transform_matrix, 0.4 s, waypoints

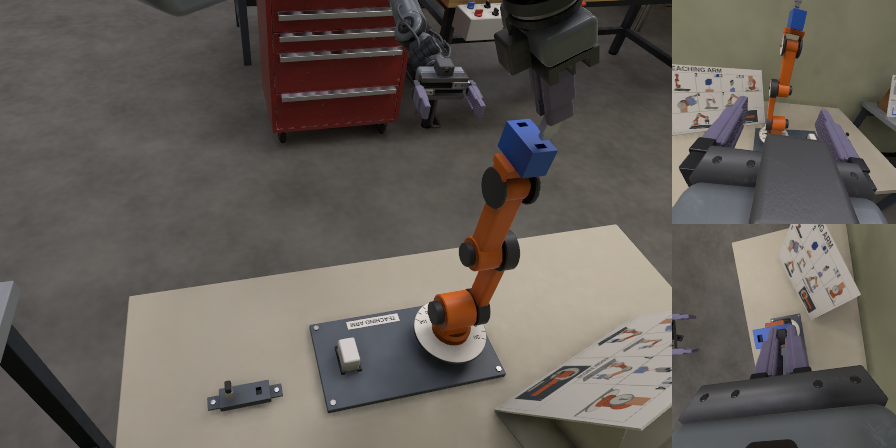R 668 -52 1284, 30 35 -89, 77 -64 0, 11. L 466 181 1085, 68 -73 0, -73 -68 0, 94. Base. Camera 748 -575 1558, -40 57 -72, 79 61 5
right matrix: 0.568 0.768 0.296 0.668 0.683 -0.640 0.351 -0.052 0.459 0.003 -0.888 1.284; gripper: 0.011
left matrix: -0.002 -0.733 0.680 0.466 0.001 -0.680 -0.733 0.181 1.000 -0.001 0.002 1.085; gripper: 0.094
base: 0.000 0.000 0.000

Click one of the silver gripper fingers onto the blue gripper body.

right matrix: 0.566 0.774 0.286 0.669 0.689 -0.634 0.352 -0.053 0.453 -0.002 -0.892 1.276; gripper: 0.000
left matrix: -0.004 -0.735 0.678 0.466 -0.002 -0.678 -0.735 0.181 1.000 -0.005 0.002 1.085
